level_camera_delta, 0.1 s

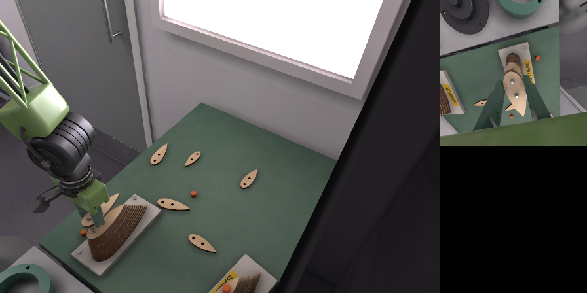R -263 671 435, 0 100 0, -85 0 53, 35. Camera 827, 3 70 71, 100 -4 0

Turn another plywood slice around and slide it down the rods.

R500521500500500500497
